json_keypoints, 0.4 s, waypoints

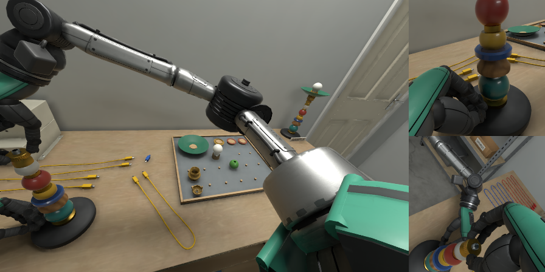R 525 45 254, 0 -1 -100, 1 100 -1, 19, tips 12 29 124, 25 62 125, 6 64 125, -10 41 57, -22 41 51. L 528 93 40, -20 -58 -79, -73 62 -27, 0, tips 14 -42 124, 22 -52 126, 4 -52 124, -12 -48 120, -28 -53 109. Base. Head -41 24. Camera 172 -61 473, 58 -60 -55, -64 -76 15
{"right": {"points": [525.1, 45.7, 373.8, 524.7, 25.1, 254.0, 525.0, 64.1, 253.6], "thumb": [12.0, 29.4, 123.6], "index": [24.9, 62.3, 125.1], "middle": [6.2, 64.4, 125.0], "ring": [-9.5, 41.4, 56.6], "little": [-21.6, 40.8, 51.1]}, "left": {"points": [552.6, 163.2, 134.7, 521.0, 99.5, 37.5, 535.6, 87.0, 43.0], "thumb": [14.3, -42.5, 123.6], "index": [21.6, -51.8, 125.8], "middle": [3.9, -51.8, 124.4], "ring": [-11.9, -48.4, 120.1], "little": [-28.0, -53.1, 109.4]}, "base": [0.0, 0.0, 0.000], "head": [-0.714, 0.418]}

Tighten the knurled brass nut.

{"right": {"points": [526.2, 46.6, 371.4, 521.8, 33.6, 251.6, 531.1, 56.3, 251.3], "thumb": [19.5, 56.4, 113.7], "index": [21.9, 48.7, 120.3], "middle": [5.4, 51.6, 119.3], "ring": [-10.1, 41.9, 56.2], "little": [-21.2, 40.8, 51.0]}, "left": {"points": [552.8, 162.6, 127.2, 519.7, 99.3, 30.3, 534.3, 86.8, 35.5], "thumb": [15.1, -45.8, 122.5], "index": [20.8, -49.1, 124.9], "middle": [3.7, -51.9, 124.8], "ring": [-12.4, -51.9, 121.8], "little": [-27.9, -53.1, 109.4]}}
